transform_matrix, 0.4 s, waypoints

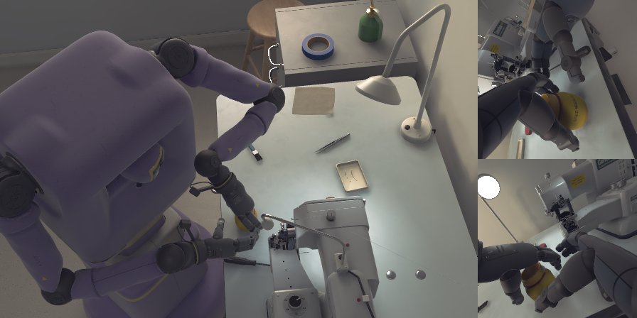R 408 113 827, -24 89 -39, 97 26 1, 83, tips 17 -11 104, 26 92 107, 7 92 107. L 388 169 801, 7 33 -94, -96 26 2, 83, tips 17 9 104, 26 -90 106, 7 -90 106. Camera 970 -366 2111, -44 41 -80, 74 66 -8
right matrix: -0.106 0.965 -0.239 0.408 0.372 0.262 0.891 0.113 0.922 0.006 -0.387 0.827; gripper: 0.083; thumb: 0.017 -0.011 0.104; index: 0.026 0.092 0.107; middle: 0.007 0.092 0.107
left matrix: -0.252 -0.965 0.074 0.388 -0.906 0.262 0.332 0.169 -0.340 0.017 -0.940 0.801; gripper: 0.083; thumb: 0.017 0.009 0.104; index: 0.026 -0.090 0.106; middle: 0.007 -0.090 0.106

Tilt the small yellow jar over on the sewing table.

right matrix: -0.108 0.965 -0.238 0.408 0.371 0.261 0.891 0.113 0.922 0.007 -0.387 0.826
left matrix: -0.247 -0.966 0.070 0.388 -0.909 0.257 0.328 0.169 -0.335 0.017 -0.942 0.861; thumb: 0.017 0.010 0.104; middle: 0.007 -0.090 0.107
